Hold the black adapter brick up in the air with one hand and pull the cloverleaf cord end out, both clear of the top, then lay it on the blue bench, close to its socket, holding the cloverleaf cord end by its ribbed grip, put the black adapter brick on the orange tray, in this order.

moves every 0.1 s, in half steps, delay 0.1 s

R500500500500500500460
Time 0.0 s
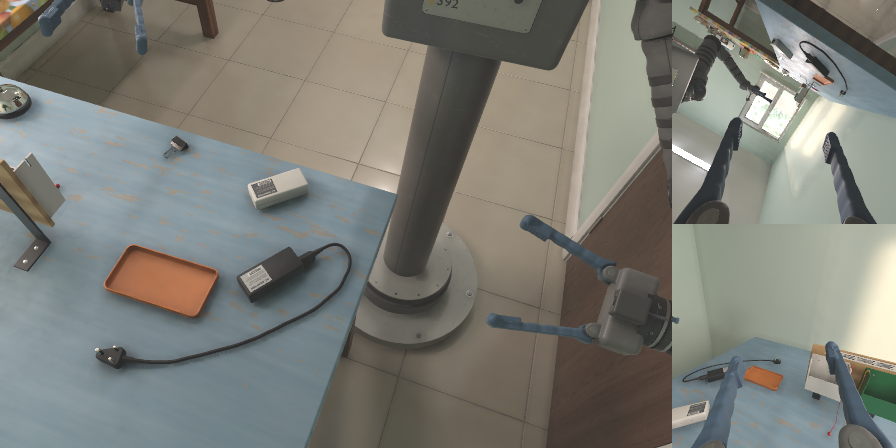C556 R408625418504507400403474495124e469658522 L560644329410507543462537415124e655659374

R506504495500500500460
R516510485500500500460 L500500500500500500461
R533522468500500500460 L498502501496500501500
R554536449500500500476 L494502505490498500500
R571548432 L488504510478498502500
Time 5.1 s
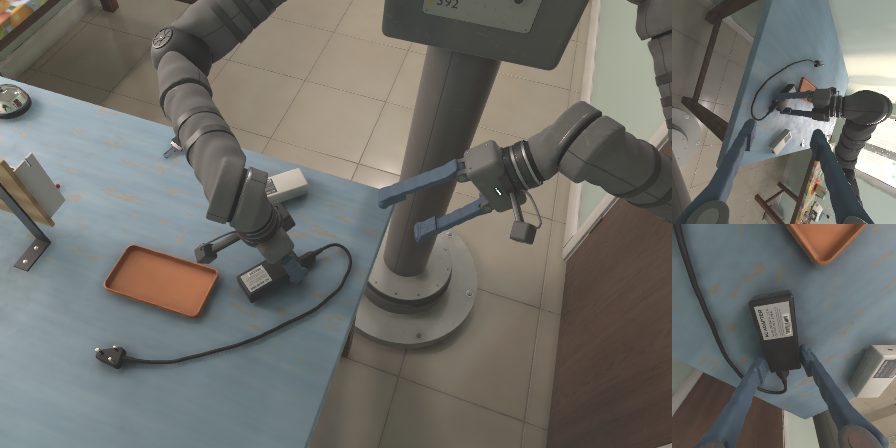C556 R485696358521597515442500581047e438638425 L528654355423564500436424508085e652650364

R500500500500500500490
R500500500500500500490
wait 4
R500490500 L491502508493504498465
R500478500498502501500 L481504518483510495500
R499452498494506505500 L464508532464520488500
R497430500488512510500e476464509 L453512543448530480500e430460451
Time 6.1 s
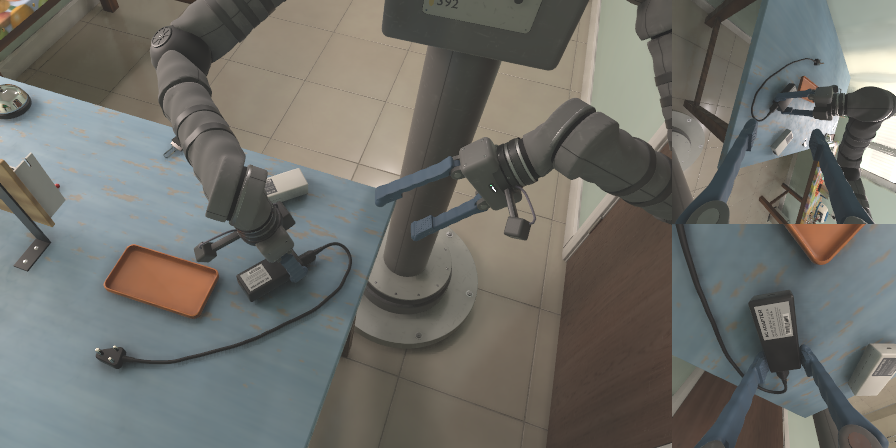C556 R485694358521597515442500582047e438638425 L526654357424565499435425513072e651650363

R493408501478522518500 L445514550432540473500e406438434
R487396506471530521500e458448531 L442514552424548466500e387410427
R480400516468532521500e454446545 L439514549420554462500e372368418
R473412524471530518500 L438516545421556456500e358324419
R473438527477522513500 L435520537424560451500e339286434
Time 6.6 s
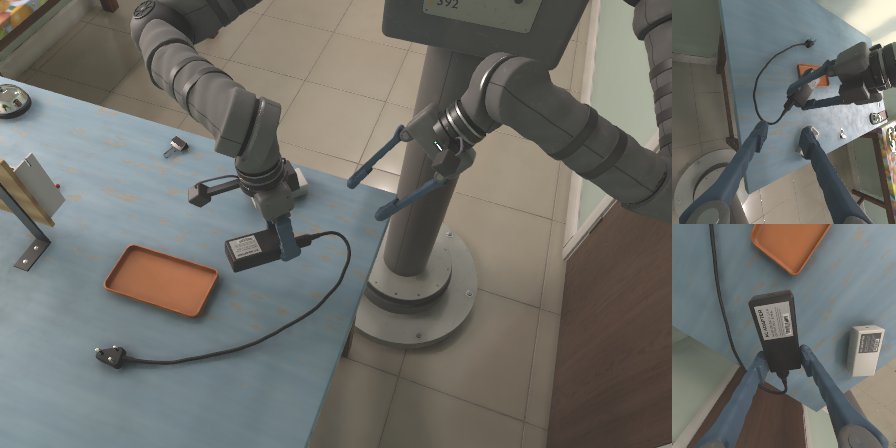C556 R482675360509599493458510590047e430628431 L513657368439578485436463567050e628629347

R476458524485514507500 L429524527429560450500e326268466
R485478517 L424528507440554451500e331298498
R492488509497504503500 L423530490452546459500e351344522
L434526482469530471500e392398528
L449518482e432446524
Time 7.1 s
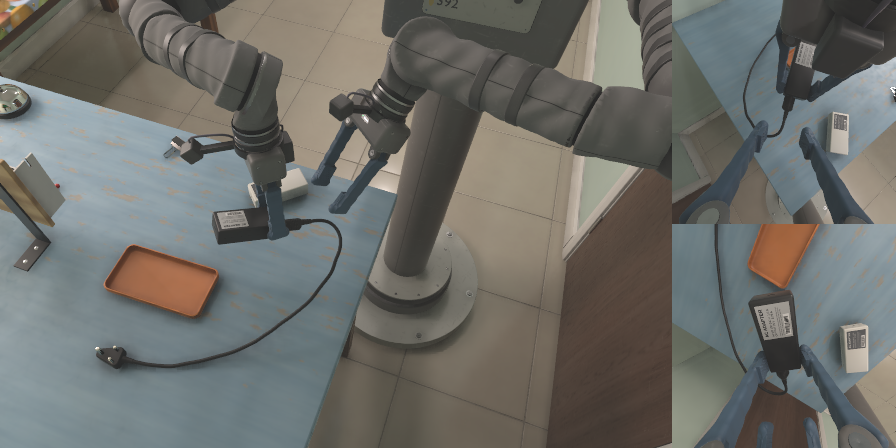C556 R479670363505599486463514592047e427625436 L500662370455585471458509591050e601597343

L467510488e466478512
Le487494506
L493502498
hold
hold
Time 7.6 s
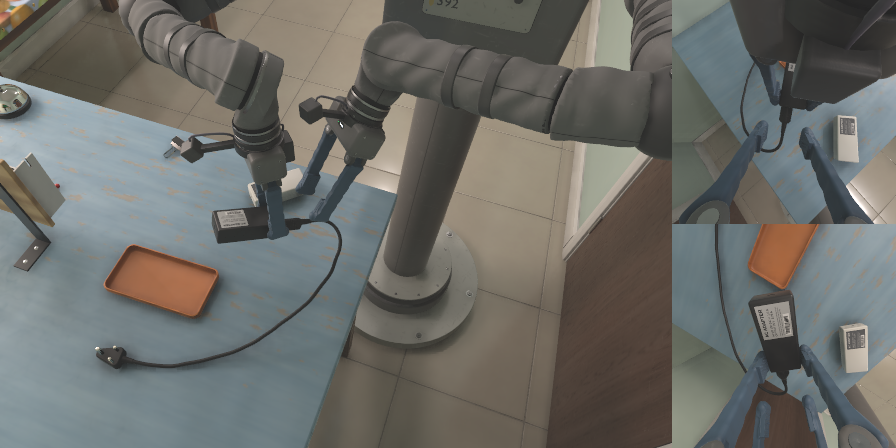C556 R479670363505599486463514592047e427625436 L494664368458585469463515592050e592591346

L496504498
L491510495
L480520488
L472530484503502500500
L471536483
L475536484e484516505
